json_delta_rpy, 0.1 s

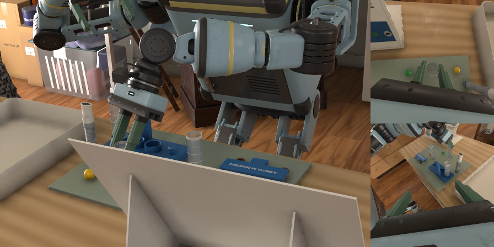R 363 -213 258, 40 69 -60, 85 -52 -2, 110. L 690 27 112, 51 -16 -84, -31 -95 -1, 30. Camera 1549 677 657, -78 -46 -42, -48 88 -6

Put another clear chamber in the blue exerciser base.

{"left": {"position": {"x": -4.6, "y": -2.6, "z": 10.0}, "rotation": {"roll": 0.0, "pitch": 0.0, "yaw": 0.5}, "grip": 0.00}}
